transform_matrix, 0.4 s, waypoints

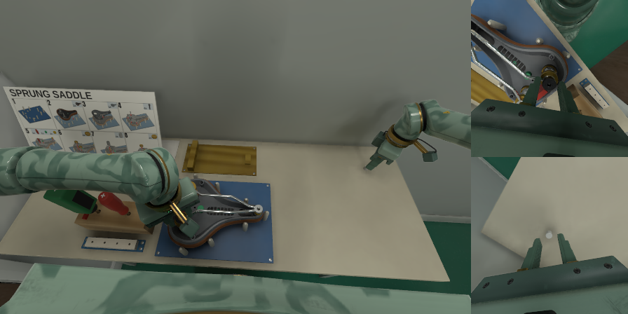R 517 -430 38, 0 2 -100, -82 58 1, 33. L 269 148 125, -1 -1 -100, -55 84 0, 34. Base. Camera 123 4 615, 56 4 -83, 6 -100 0
right matrix: -0.575 -0.818 0.000 0.517 -0.818 0.575 0.015 -0.430 -0.012 0.009 -1.000 0.038; gripper: 0.033
left matrix: -0.836 -0.549 -0.007 0.269 -0.549 0.836 -0.006 0.148 0.010 -0.001 -1.000 0.125; gripper: 0.034
base: 0.000 0.000 0.000

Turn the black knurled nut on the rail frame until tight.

right matrix: -0.575 -0.818 0.000 0.517 -0.818 0.575 0.016 -0.430 -0.012 0.009 -1.000 0.038
left matrix: -0.836 -0.549 -0.008 0.269 -0.549 0.836 -0.006 0.148 0.010 -0.001 -1.000 0.124; gripper: 0.018
